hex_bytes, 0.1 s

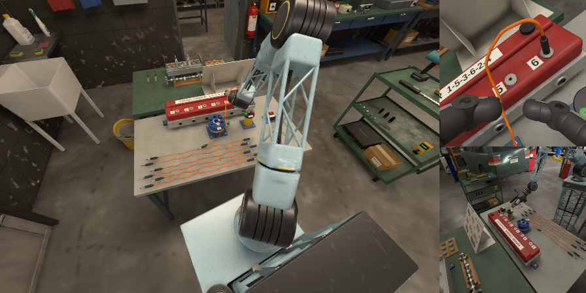R 101 731 930, -3 60 80, 88 40 -26, 21, tips 0 -23 157, 30 125 157, 0 21 160, -30 125 157. Base. Camera 975, 0 81 59, 100 0 0

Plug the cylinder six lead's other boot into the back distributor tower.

7497BF7D47B873A81BDD0800800800800800800800800800800800800800800800
